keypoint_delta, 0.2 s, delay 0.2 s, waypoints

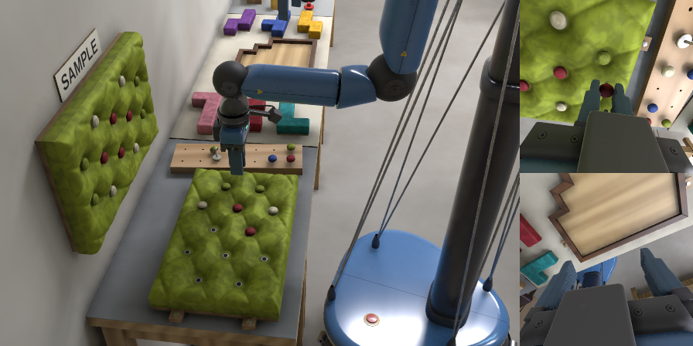R 67 668 1594, 0 100 0, 40 0 92, 94. L -75 789 1008, 1 100 1, 14 -1 99, 20. Base. Camera 886, -2 63 78, 100 3 0

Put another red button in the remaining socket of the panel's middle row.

R500500500 L485500454495501476501500517 B501500500
